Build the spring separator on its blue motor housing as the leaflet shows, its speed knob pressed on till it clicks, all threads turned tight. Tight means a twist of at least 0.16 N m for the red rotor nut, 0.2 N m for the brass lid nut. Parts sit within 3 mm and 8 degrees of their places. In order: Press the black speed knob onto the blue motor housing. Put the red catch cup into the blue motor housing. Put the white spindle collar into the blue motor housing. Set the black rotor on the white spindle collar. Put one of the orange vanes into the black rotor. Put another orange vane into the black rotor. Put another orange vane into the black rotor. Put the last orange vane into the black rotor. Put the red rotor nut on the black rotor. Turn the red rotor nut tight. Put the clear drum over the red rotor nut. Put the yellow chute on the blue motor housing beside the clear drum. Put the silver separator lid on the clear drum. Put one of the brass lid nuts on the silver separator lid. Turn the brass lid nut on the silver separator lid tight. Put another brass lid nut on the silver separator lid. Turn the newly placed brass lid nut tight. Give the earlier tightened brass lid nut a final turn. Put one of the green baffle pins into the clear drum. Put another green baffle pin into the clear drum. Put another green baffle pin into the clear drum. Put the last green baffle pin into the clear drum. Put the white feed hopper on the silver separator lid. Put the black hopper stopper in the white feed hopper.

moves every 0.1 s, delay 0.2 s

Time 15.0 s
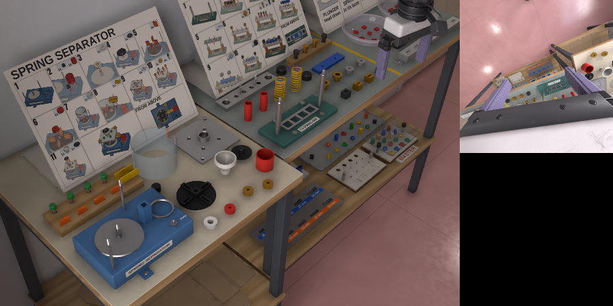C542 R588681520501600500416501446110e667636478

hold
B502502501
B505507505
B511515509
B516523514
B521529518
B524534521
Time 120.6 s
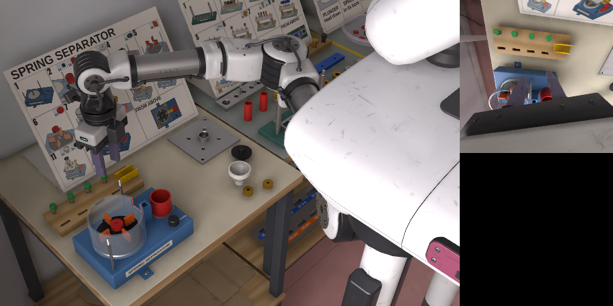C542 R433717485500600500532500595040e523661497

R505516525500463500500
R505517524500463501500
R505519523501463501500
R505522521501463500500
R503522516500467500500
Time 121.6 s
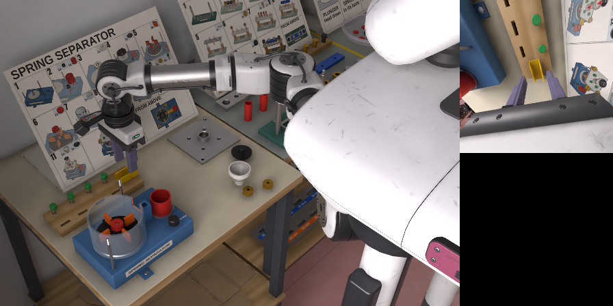C542 R437734503500600500430500572040e527670498

hold
R499508500
R499517500500500501500
R499520500
R500516500
R500509500
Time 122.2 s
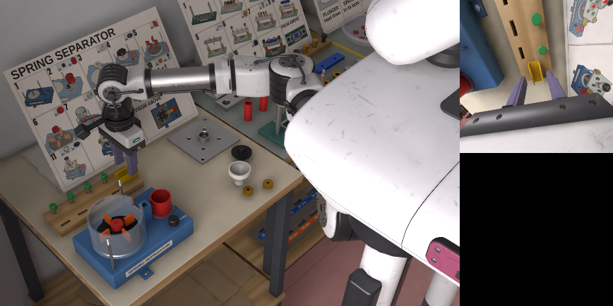C542 R437739503500600500430500572040e527673498

hold
hold
R500500500500500500495
hold
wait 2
R500500500500500500495
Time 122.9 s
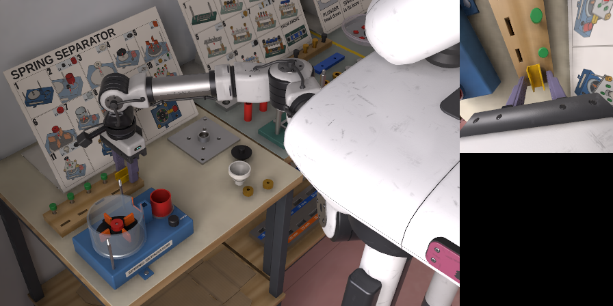C542 R437742503499600500430500572040e527674498

R500500500500500500495
R500500500500500500495
R500500500500500500495
R500500500500500500495
R500500500500500500495
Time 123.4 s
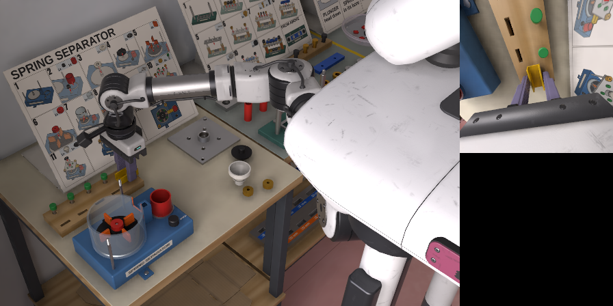C542 R437742503499600500430500572028e527674498

hold
hold
R500498500500500500495
R500490500
R501480498
R504468491e505486502
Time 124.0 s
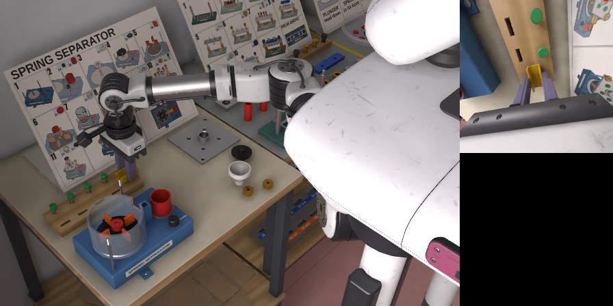C542 R437740503499600500430500572023e527673498

R507461482e508483503
R511459472
R514461465
R516467461
R516469459500499499500
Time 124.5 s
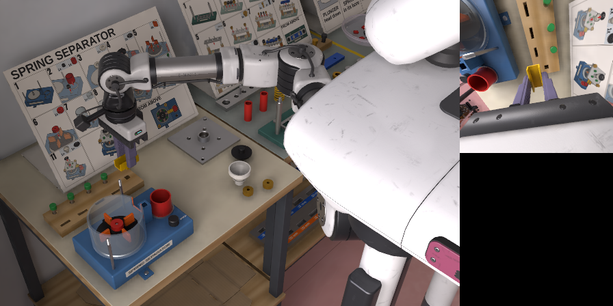C542 R440723494499600500430499572023e531666499

R517474456
R518481455
R516495460e502499500
R512508468
R507516480
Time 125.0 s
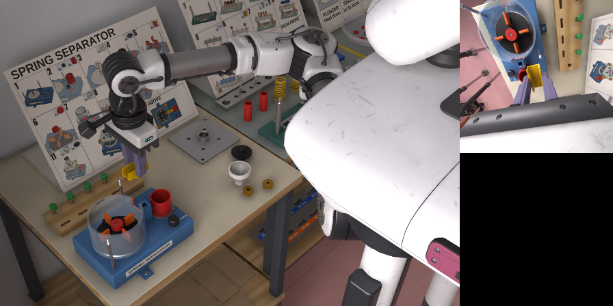C542 R450710469500600501430499571023e536657499

R503516491
R501510497
hold
hold
hold
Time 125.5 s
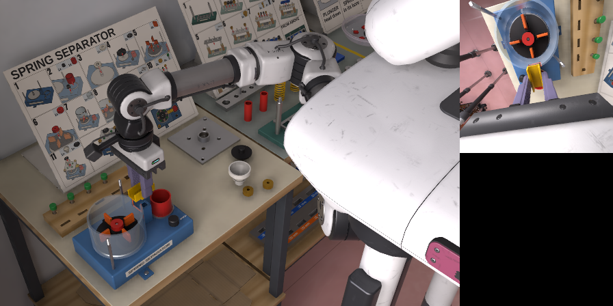C542 R452716464500600500430500571023e535660499

R500504500
R500507500500501500500
R500508500
R501508500
R501509500
R500509500
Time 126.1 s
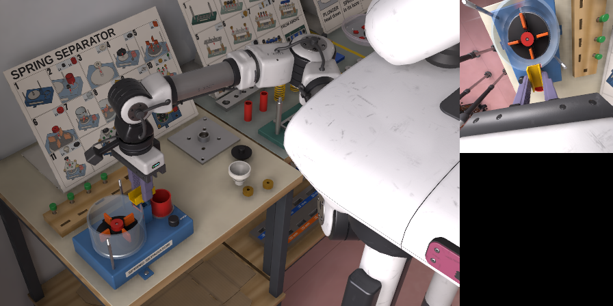C542 R452718464500600500430500572023e535661499

R500510500
R500512500
R500509500
hold
hold
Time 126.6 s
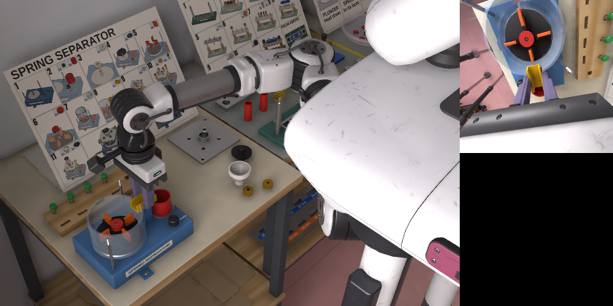C542 R452724464500600500430500572023e536664499

R500501500500500500510
R500501500500500500509
hold
hold
R500495500
R500486500
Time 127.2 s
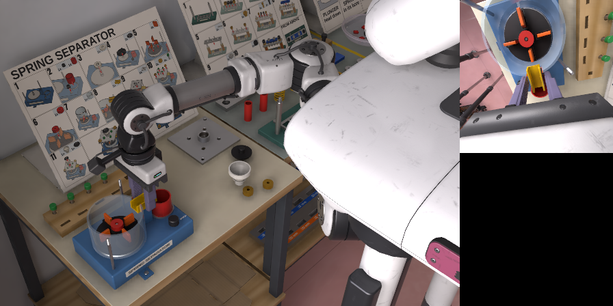C542 R452724464500600500430500572032e536664499

R502483506500498500516
R505487515500494500500
R509493525500490500500
R512499535500487500500
R515504543500484500500
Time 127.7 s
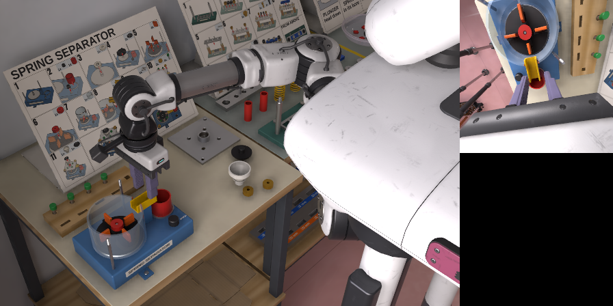C542 R455718469500600500425500566042e540661499

R517507548500482500500
R518509549500482500500
R518510549500482500500
R517512549501481500500
R517513549501481500500
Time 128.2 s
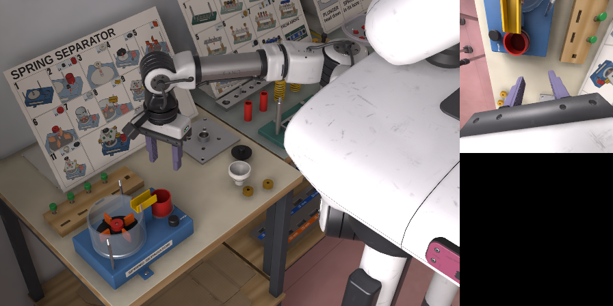C542 R463721491500600500409500542048e552664499

R518513549500482500500e515510499
R518513548500482500500e511510498
R517515548501481500500
R517516548501481500500
R517517546501482500500
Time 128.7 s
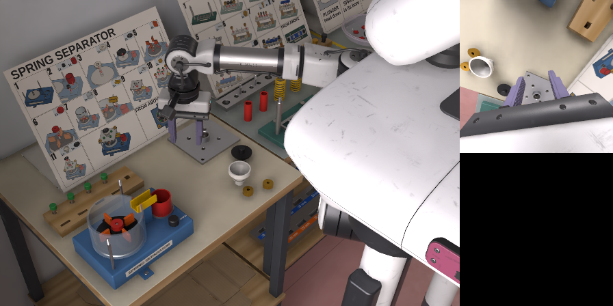C542 R472728518500600499400500509048e561668498

R515517542501483500500
R511516533501486500500
R507514521500490500500
R504510511500494500500
hold
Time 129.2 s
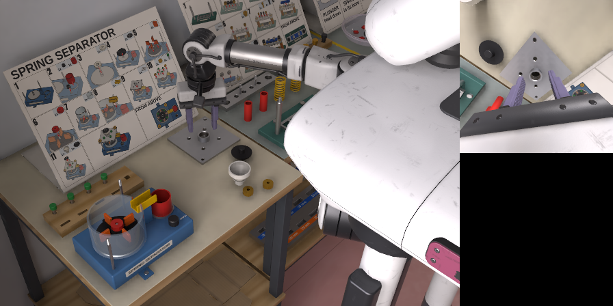C542 R481737540500600500403500477048e561673498

R500501501
hold
hold
R499507500
R498515500
R498518500
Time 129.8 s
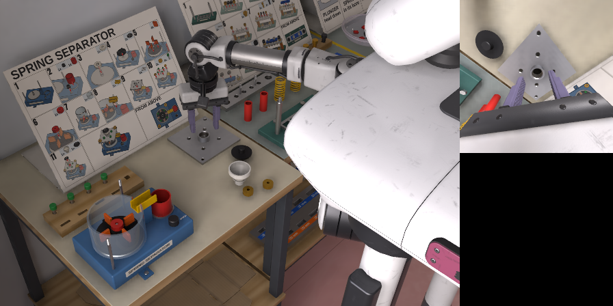C542 R481739541500600500403500476048e560674498

R499515500
R500508500
hold
hold
R500501500500500500460
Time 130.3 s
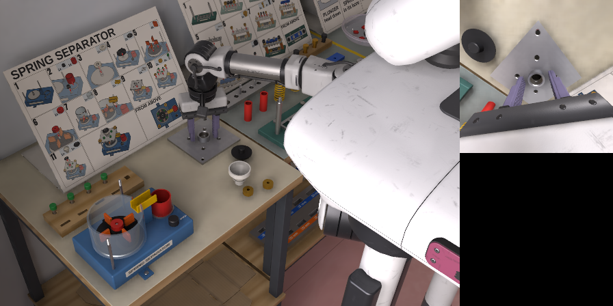C542 R480745541500600500403500476048e559677498

R500500500500500500460
R500500500500500500460
hold
R500500500500500500460
R500500500500500500469
R500499499
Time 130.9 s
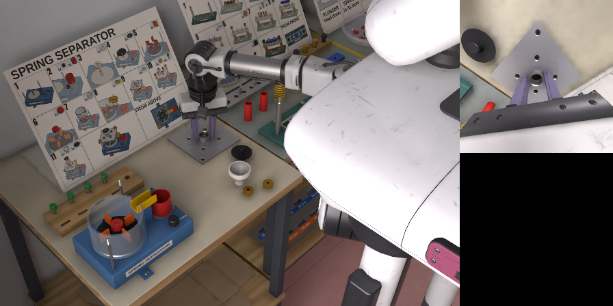C542 R480746541500600500403500476030e559677498

R499491497
R497480494
R493470484
R488464472
R484465463e499486501
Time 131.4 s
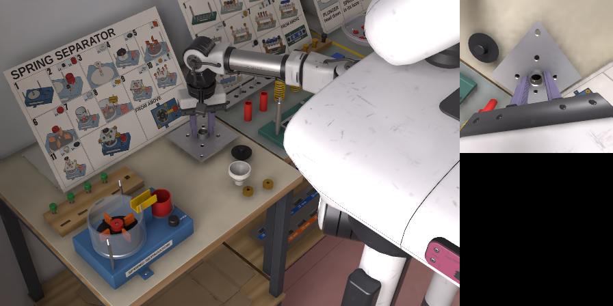C542 R479739538500600500403500476030e560673498

R481468459
R481472457500500500500
R480474455
R479476454
R479478453
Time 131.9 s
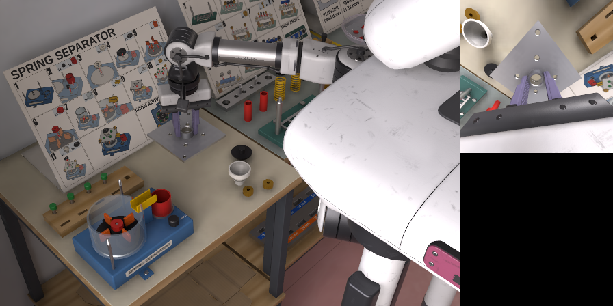C542 R469723516500600501403500476030e558665498

R479479453
R479481452
R479482452e476492501
R478484452e474494501
R478486451
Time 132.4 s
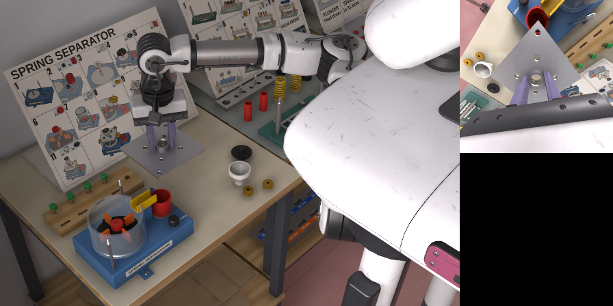C542 R459713493500600501403500476030e550660499

R478487451
R478489451
R479492451
R480498453
R482504458
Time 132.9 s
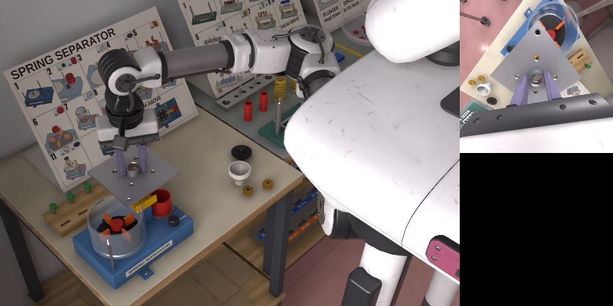C542 R447707467500600501403500476030e533656498

R487509471
R493511485
R498507494
hold
hold
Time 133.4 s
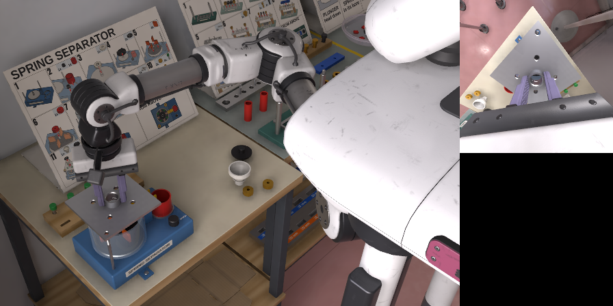C542 R440710451500600500403500476030e519655495

hold
R500503502
R500506503
R500508502
R501510500
R500512500
